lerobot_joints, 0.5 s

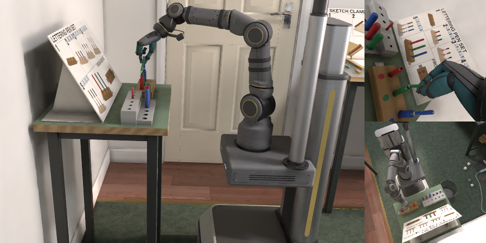R joints 44 -2 20 90 34 58 -65, 493 -88 126, 21 -10 -97, 87 48 13, 0, tips 13 30 105, 14 45 105, 6 37 56. Torso joints 266. Base. Camera 371 1404 472, -2 -93 -37, -100 1 4
{"j1.pos": 43.9, "j2.pos": -1.9, "j3.pos": 20.2, "j4.pos": 90.0, "j5.pos": 33.8, "j6.pos": 58.4, "j7.pos": -64.7, "grip.pos": 0, "thumb_x.pos": 12.8, "thumb_y.pos": 30.1, "thumb_z.pos": 104.8, "index_x.pos": 13.8, "index_y.pos": 44.7, "index_z.pos": 105.3, "middle_x.pos": 5.7, "middle_y.pos": 37.4, "middle_z.pos": 56.1, "t1.pos": 266.1, "forward.pos": 0.0, "left.pos": 0.0, "turn_left.pos": 0.0}

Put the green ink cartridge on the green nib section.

{"j1.pos": 43.8, "j2.pos": -1.6, "j3.pos": 20.2, "j4.pos": 88.5, "j5.pos": 33.2, "j6.pos": 59.4, "j7.pos": -63.9, "grip.pos": 0, "thumb_x.pos": 13.6, "thumb_y.pos": 35.8, "thumb_z.pos": 102.6, "index_x.pos": 14.7, "index_y.pos": 41.1, "index_z.pos": 104.5, "middle_x.pos": 5.7, "middle_y.pos": 36.4, "middle_z.pos": 57.1, "t1.pos": 266.1, "forward.pos": 0.0, "left.pos": 0.0, "turn_left.pos": 0.0}
